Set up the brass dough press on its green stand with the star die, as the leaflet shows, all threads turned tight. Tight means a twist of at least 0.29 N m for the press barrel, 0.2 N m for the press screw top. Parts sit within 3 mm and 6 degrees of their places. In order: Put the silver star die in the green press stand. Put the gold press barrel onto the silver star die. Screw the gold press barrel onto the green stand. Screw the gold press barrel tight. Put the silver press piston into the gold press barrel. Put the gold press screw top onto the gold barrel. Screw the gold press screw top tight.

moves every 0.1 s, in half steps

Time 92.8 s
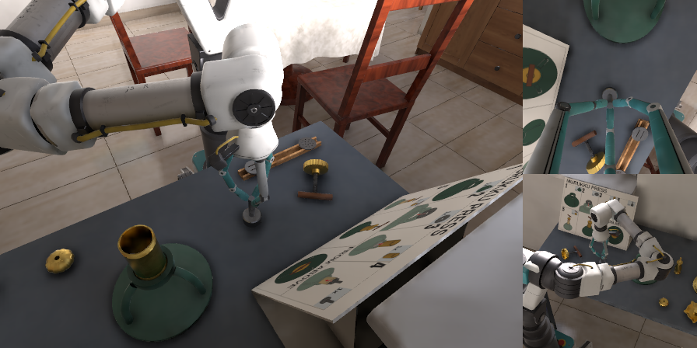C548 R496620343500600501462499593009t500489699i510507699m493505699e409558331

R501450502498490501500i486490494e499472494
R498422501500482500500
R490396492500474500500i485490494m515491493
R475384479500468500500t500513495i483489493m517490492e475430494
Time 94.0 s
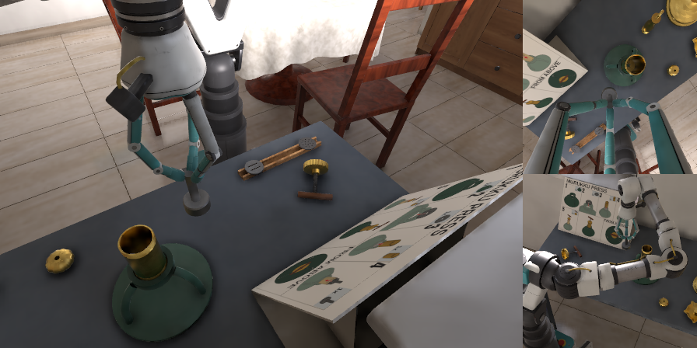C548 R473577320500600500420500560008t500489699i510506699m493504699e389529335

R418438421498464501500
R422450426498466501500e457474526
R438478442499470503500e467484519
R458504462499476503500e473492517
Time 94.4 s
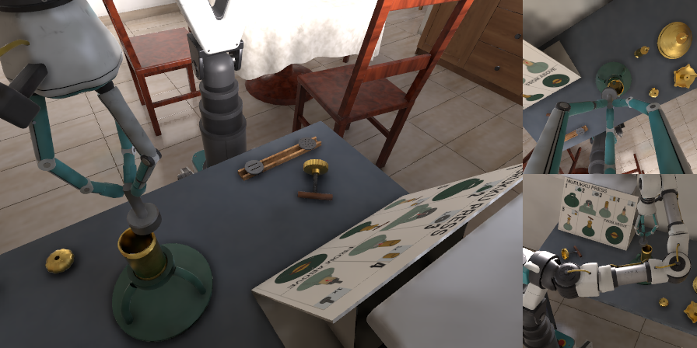C548 R459569306500600500409500542008t500489699i510506699m493504699e382525340

R480514481e483504510
R492506493498494501500t500515495i480486491e493506503
Re495506502
hold
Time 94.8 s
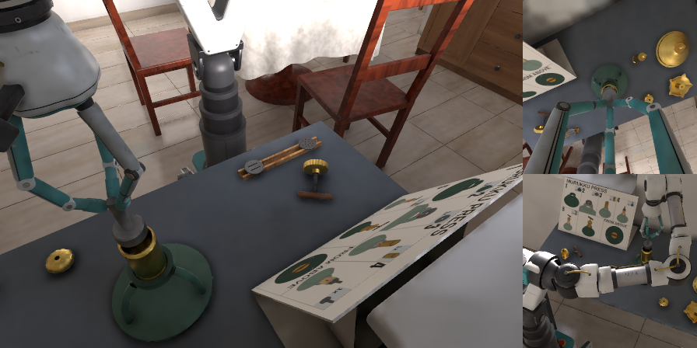C548 R456571304499600500407499536008t500488699i510506699m493504699e380525341

hold
hold
hold
hold
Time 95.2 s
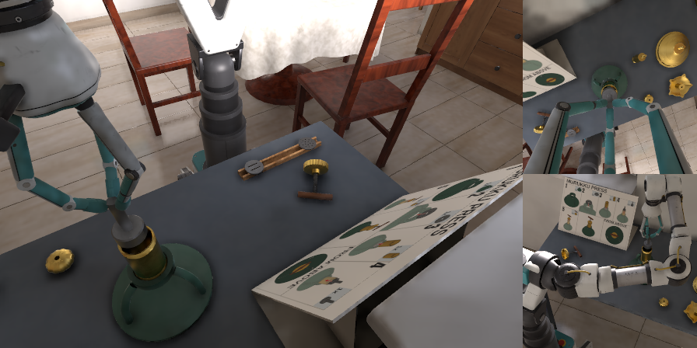C548 R456571304499600500407499536008t500488699i510506699m493504699e380525341

hold
R502500505
R502508508498500501500
R502526508
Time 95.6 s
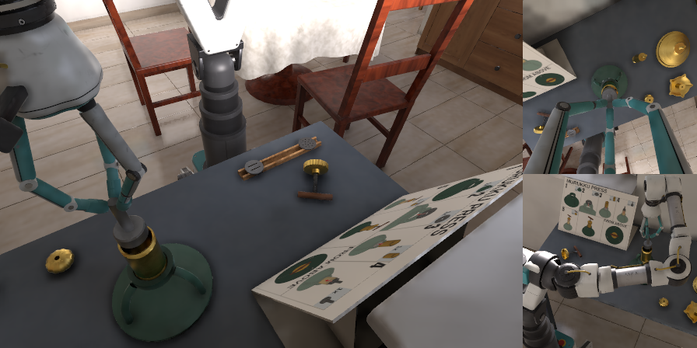C548 R456571304499600499407499536008t500488699i510506699m493504699e380526341

R501542506
R502556504i481485491m520489491
R502564504
R502564504501500497500
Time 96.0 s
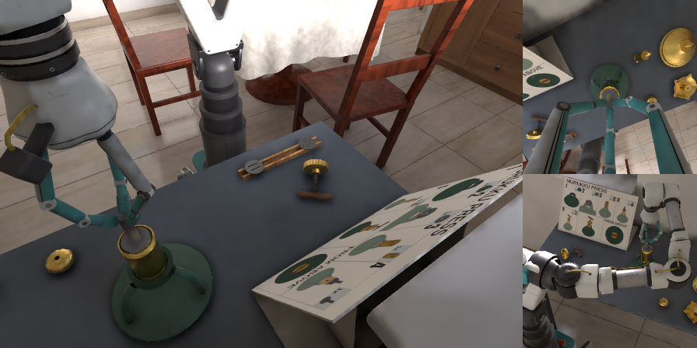C548 R456580304499600499407499536008t500488699i510506699m493504699e379529341

R501564502
R501558502501500497500
R501548502
R501530502
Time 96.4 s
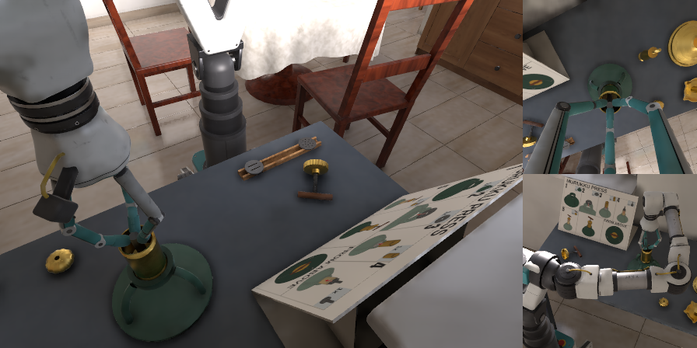C548 R456592304500600500407500536008t500488699i510505699m494504699e377533342

Ri480487490m518489491
hold
R502496504
hold
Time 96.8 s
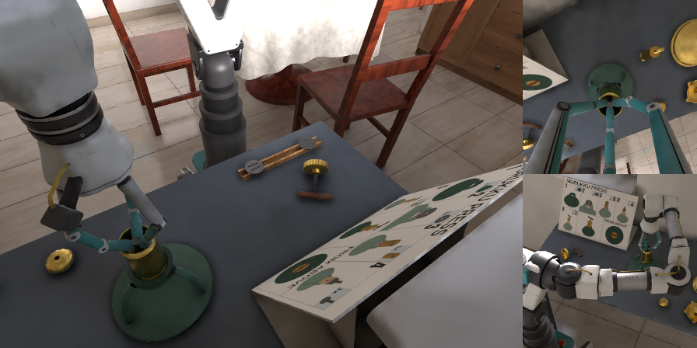C548 R456594304500600500407500536008t500488699i510505699m494504699e377533343

Rt500512496i485490493m514492494
Rt500504499i495496498m505497498
R502494504t500499500i501500500m499500500
R502492504t500498500i501500500m499500500
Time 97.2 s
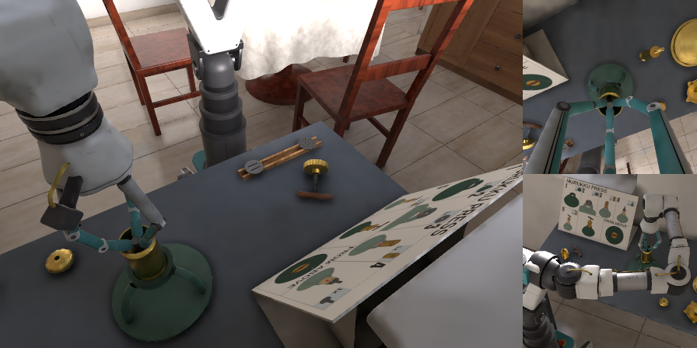C548 R456594304500600500407500536010t500488699i511506699m492505699e377533343

R501486502t500498500i502501500m499501500
R501474502t500497500i502501500m498501500
R502462504500502500500t500496500i504502500m497502500
R508456507503516501500t500497500i502502500m494503500
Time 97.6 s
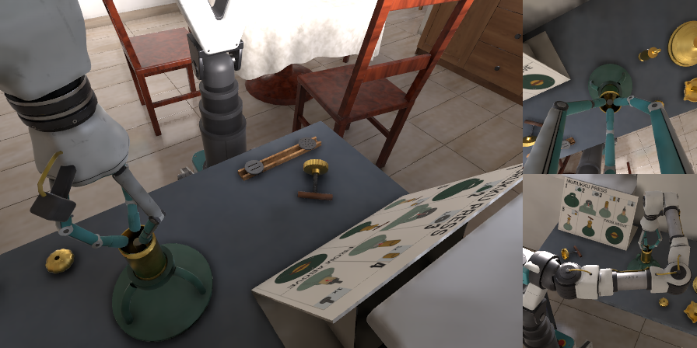C548 R456591304500600500407500536016t500484699i513507699m490506699e377532342

R520454515504532500500e514482492
R543468531506552499500
R563488546507564501500
R579508556508572503500i501500500
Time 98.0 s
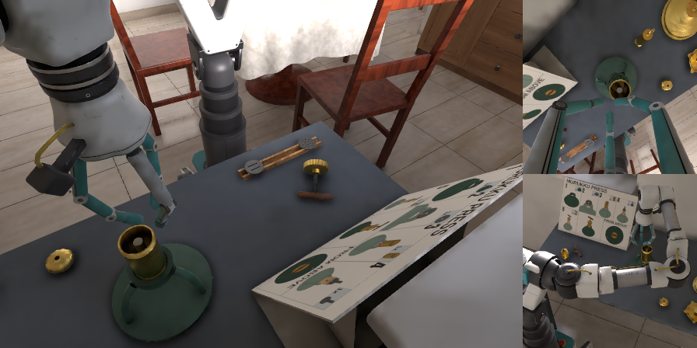C548 R464586310501600503423498564021t500483699i514509699m485509699e381530340

R585520560508576503500
R586526562508578503500
R584530563509578505500
R583534561509578505500e559510475
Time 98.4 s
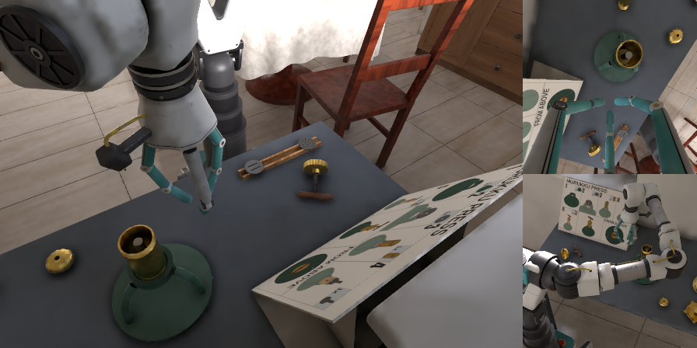C548 R479591320501600508461493592022t500483699i515509699m485509699e391532334

R582534559509578505500e560510477
R582534559508578507500e562508478
R583534561508578507500
R583534561509578509500
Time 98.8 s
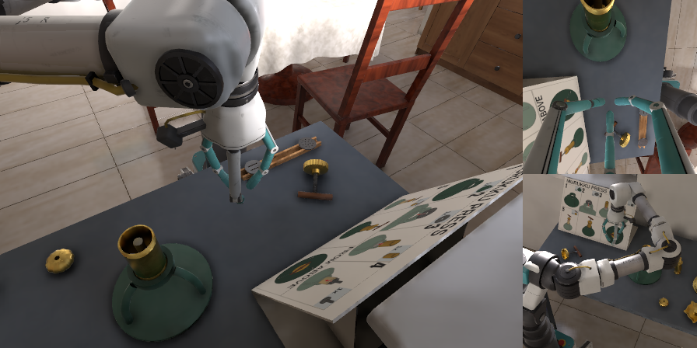C548 R492596329501599512501488599022t500483699i515509699m485509699e403533330

R583534561509578509500
R582534559509578509500
R582536559509578511500
R582536559509578511500
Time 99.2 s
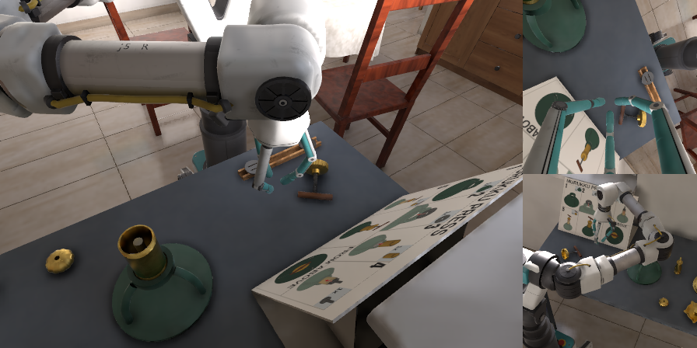C548 R508604341502598517553484584022t500483699i515508699m485509699e417536327

R583536561510578513500
R582536559508578514500
R580540560508576514500
R576544560509576516500
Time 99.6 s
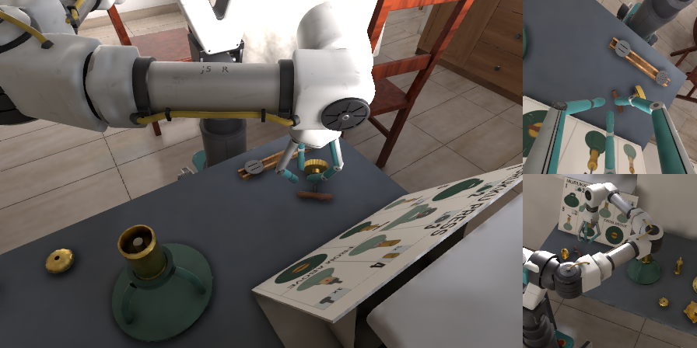C548 R523611351502598522586487549022t500483699i515508699m485509699e431540326

R571546558509572516500
R554538546508558512500e551520505
R536530536506538508500e534486502
R523520527504524505500e529414500
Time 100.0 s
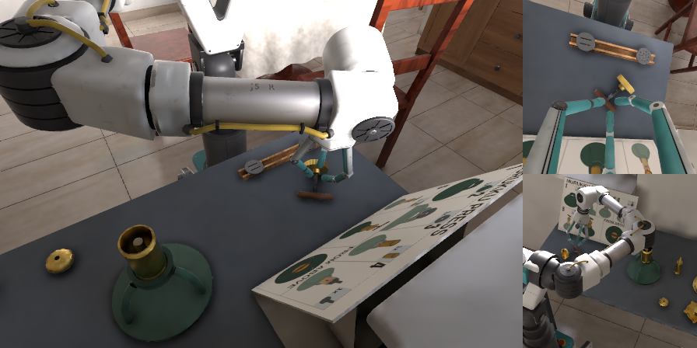C548 R532618359502597526598493519022t500483699i515509699m485509699e442543327

R515518519502522504500e536368506
R512518512502522504500e542362514
R511520510502522505500e542390520
R512522512502524505500e547410525
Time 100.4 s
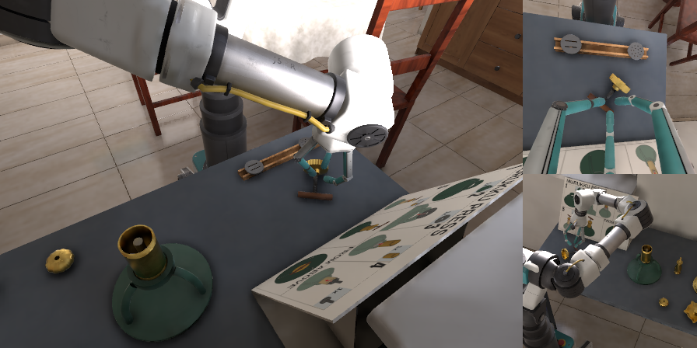C548 R535622362503596527600496506022t500483699i515509699m485509699e450520329

R511532515503528507500e559418532
R507538515503532507500e561426536
R503528507502524505500e543452527
hold
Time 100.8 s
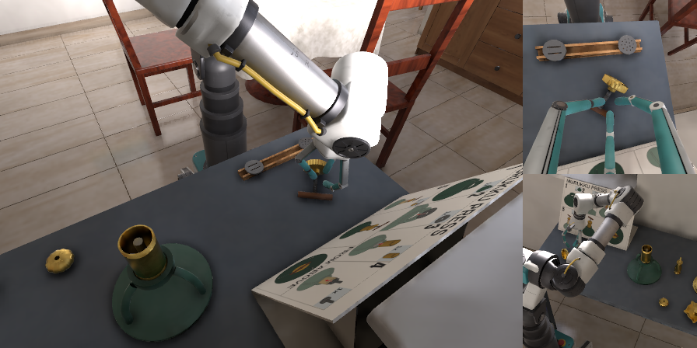C548 R536627363503596528600500491022t500483699i515509699m485509699e460507334

hold
hold
hold
R502498504t500491500i494497500m505497500
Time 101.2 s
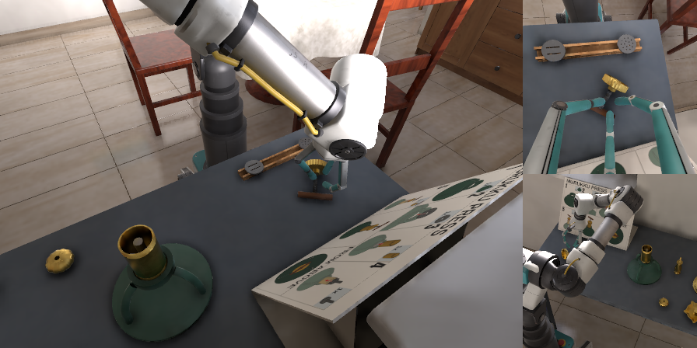C548 R536627363503596528599500489022t500482699i515508699m486509699e460506335

hold
hold
Rt500498500
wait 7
R499500503
hold
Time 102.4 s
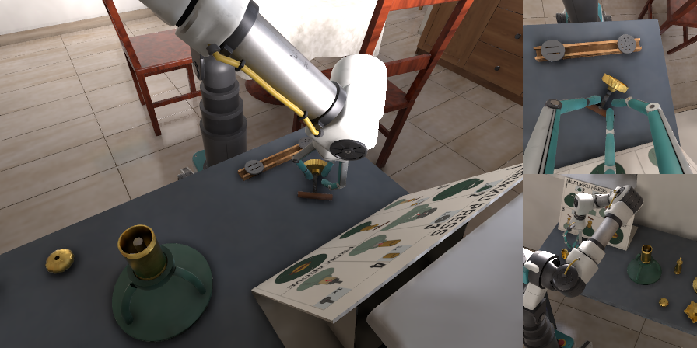C548 R536627363503596528599500489020t500474699i509505699m490506699e461506335

hold
hold
R499516503
R500534504
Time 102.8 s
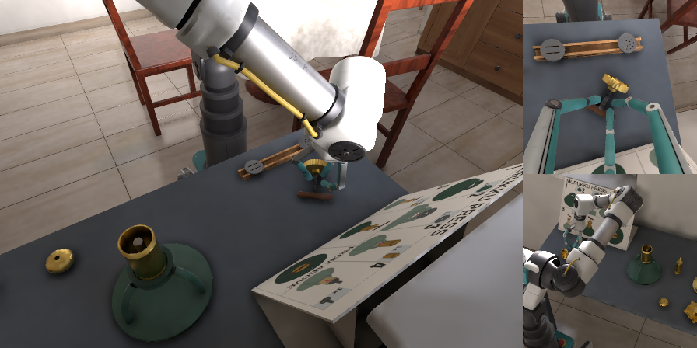C548 R536629363503596528599500489020t500474699i509505699m490506699e461506335

R499544507
R501540511
R500526509
R501512506
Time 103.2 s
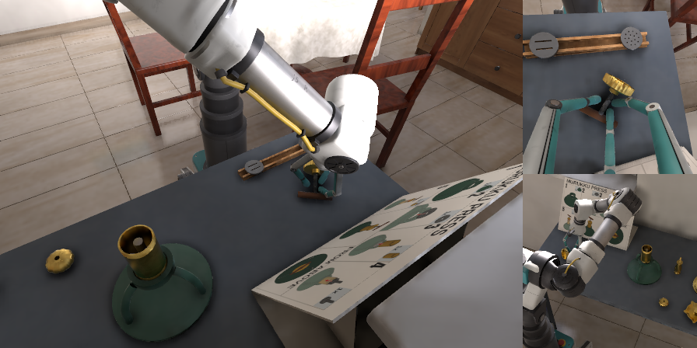C548 R536636365503596529599500489019t500474699i509505699m491506699e463511334

hold
hold
Rt500510501
Rt500512500
Rt500512498m497500501
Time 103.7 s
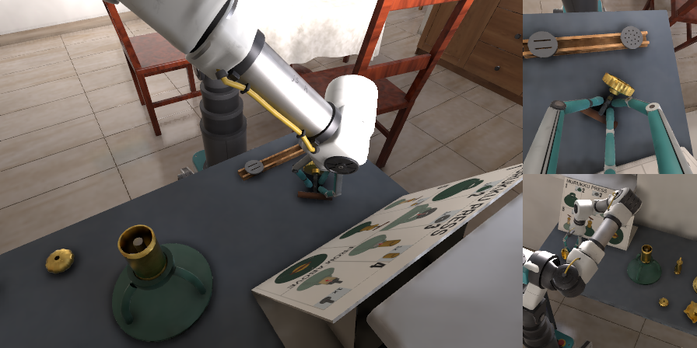C548 R536636365503596528599500489013t500482700i509505699m492505699e463511334

Rt500515497m496501502
Rt500516496m495500502
Rt500515496m495500502
Rt500517494i501497501m494498501
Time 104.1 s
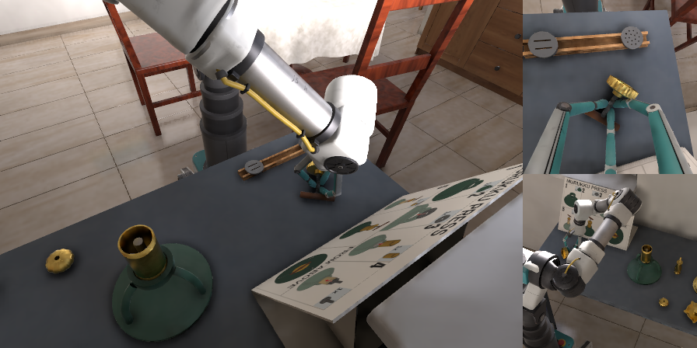C548 R535636365503596528599500489009t500491699i508508699m491508700e463511334

Rt500518493i503494501m494495501
Ri503491501m493493500
Ri504487499m493489499
hold
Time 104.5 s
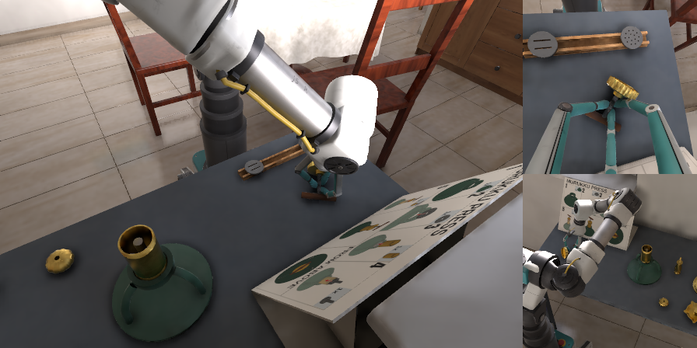C548 R536636365503596529599500489008t500493698i509508701m491508700e463511334

hold
R496478502i501497498m499497500
R492456497499498498500i501496498m498495500
R477434484499490489500i501494497m497493500
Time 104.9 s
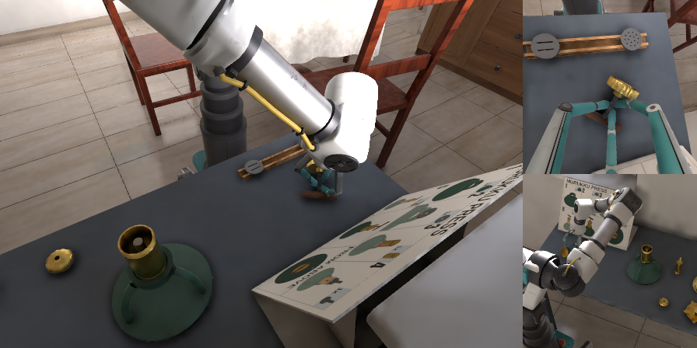C548 R535635364503596529599500489008t500493698i509509700m492509699e462509334

R455422470501480478500i501489497m495487500
R433420454500470462500i502486498m496487500
R417422443500462452500i501485499m496487500
R412430442497456446500e278552481
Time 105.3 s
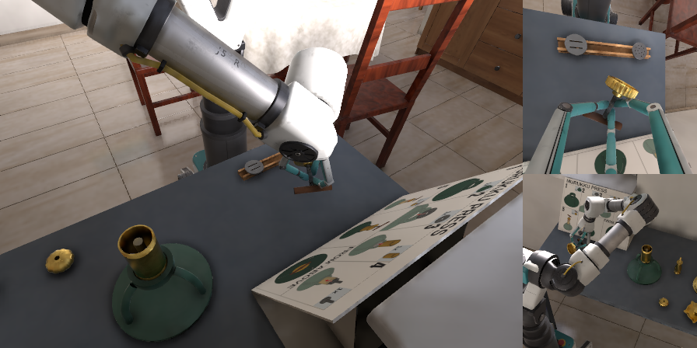C548 R528622358515594529599484502007t500493698i509507699m493508700e436506330

R413436441494454443500e277578499
R417444443491456442500e291590519
R420448444487458442500
R424452449482460442500
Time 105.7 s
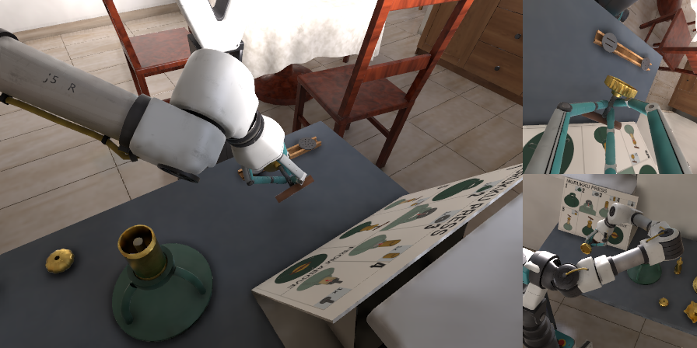C548 R512609347541585533580449532007t500492698i510505700m492506700e398519333

R427454450480462441500
R427456452475464441500
R427456452473466442500
R427456452469468442500
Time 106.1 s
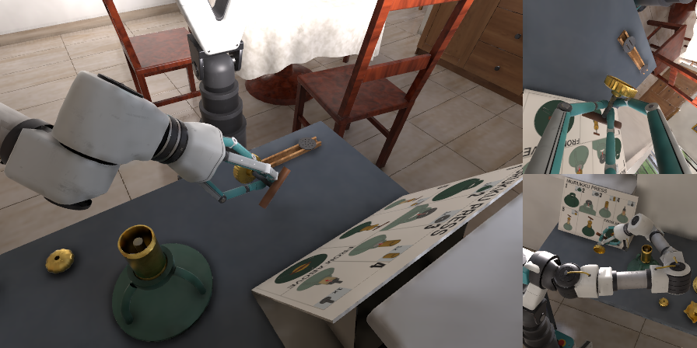C548 R502602339560573534552433552007t500492698i510505700m493506700e374531345

R429458451466470441500
R430458453464474440500
R430458453462476441500
R429456451460480441500
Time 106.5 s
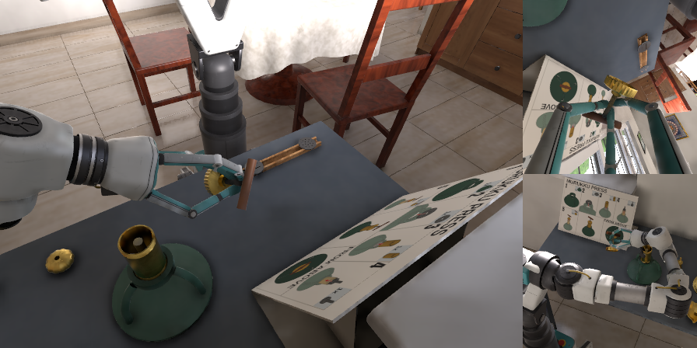C548 R489593329579552532513435575006t500492698i510505700m493506700e360538357

R429456451457484440500
R427456450455488441500
R424454449454490442500
R420452444452494443500
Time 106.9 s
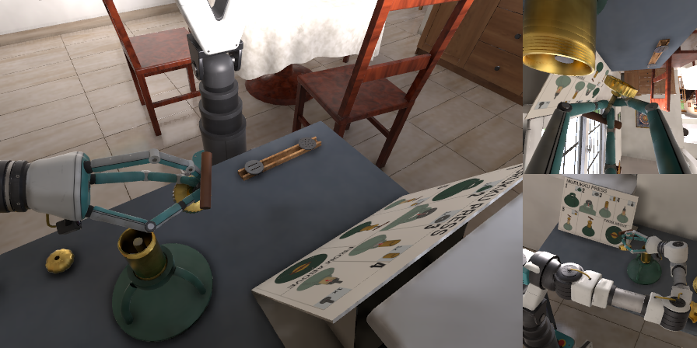C548 R478585321590533530488453588006t500492698i510505700m493506700e353539366

R418452441450498444500
R414458438452502447500
R415468440457504454500
R434494453467504467500
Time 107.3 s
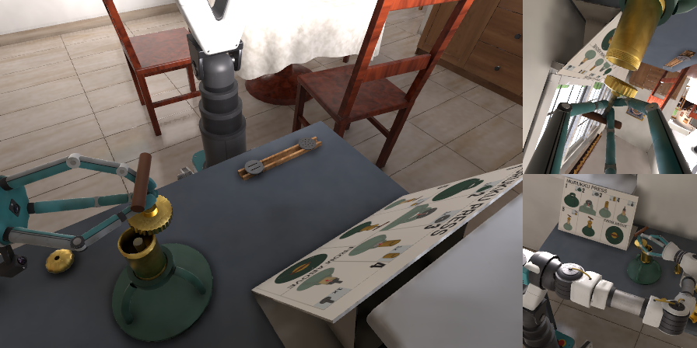C548 R461575308597508524477491597006t500492698i510505700m493506700e351539368

R458518471479502479500
R482520489489502490500
R495510498
hold
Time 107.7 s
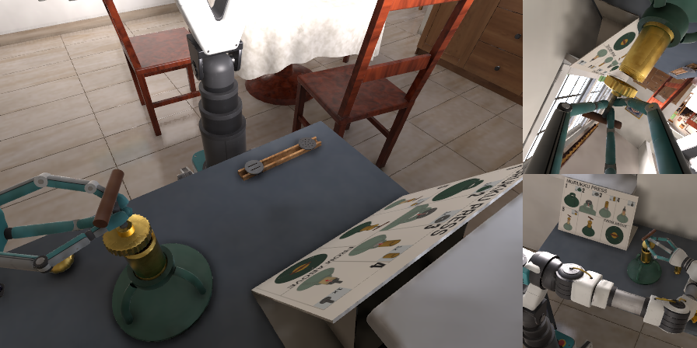C548 R456578304598501522478502598006t500492698i510505700m493506700e352541366

R502498504500500500500
hold
hold
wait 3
R502494505
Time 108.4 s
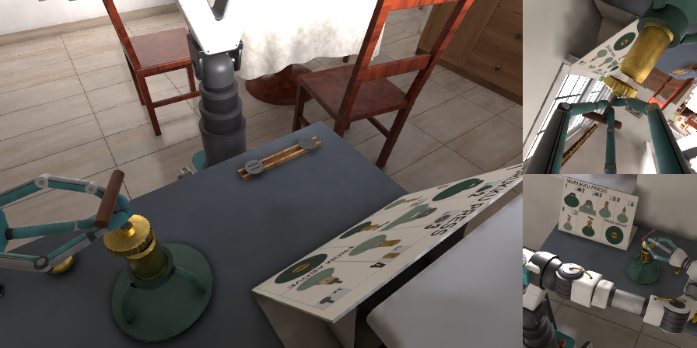C548 R456578304598500522478502598006t500492698i510505700m493506700e353541366

hold
hold
hold
hold
R503500503504500500500
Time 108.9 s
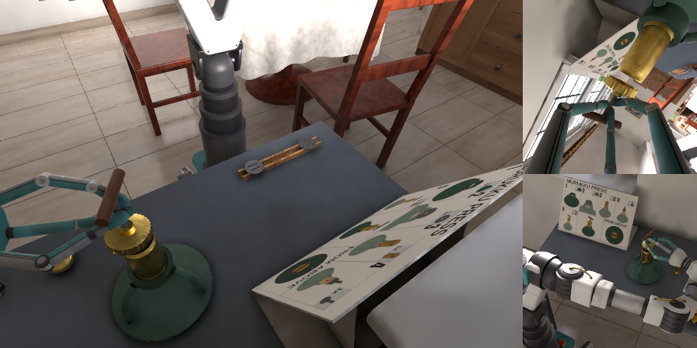C548 R456578304598500522478502598006t500492698i510505700m493506700e352541366

R504504505509500500500
R504508505513500500500
R502510505513500500500
R502508505509500500500
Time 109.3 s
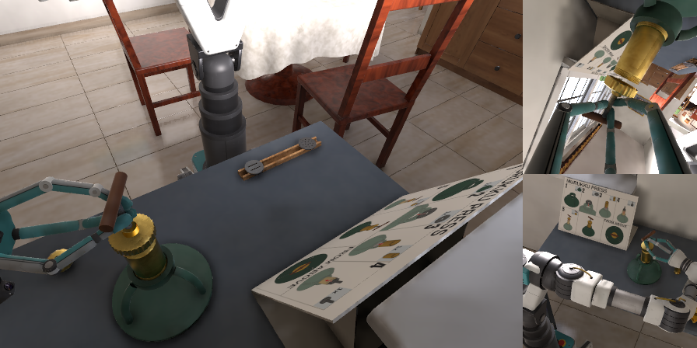C548 R456580304598499522478495597006t500492698i510505700m493506700e353542366

R502508504
R502508504
R502508504
R502508504
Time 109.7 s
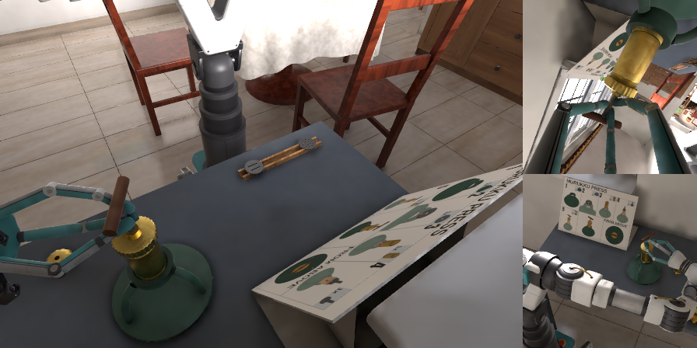C548 R457582304598499522478494597006t500492698i510505700m493506700e354542365

R502506504e507500490
R502504504e507498490
R502500504500500500500
hold
